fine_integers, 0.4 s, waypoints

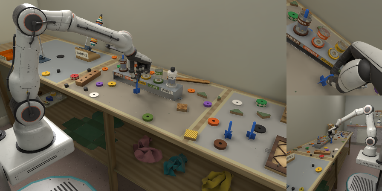R 650 -55 905, 0 0 -100, 99 14 0, 0, tips 21 53 176, 23 80 177, 9 62 94, -14 58 83, -30 58 75. Base. Camera -229 -932 1518, 63 59 -50, 69 -73 1
64990,-5519,90543,20599,23708,19,0,2139,5258,17600,2323,7990,17743,924,6207,9369,-1354,5775,8326,-3025,5770,7533,0,0,0

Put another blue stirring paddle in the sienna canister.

65759,-4792,98505,18448,25416,72,21,2273,6311,17274,2467,7015,17396,926,6312,8916,-1445,5963,7951,-3063,5939,7187,-5,-3,-2
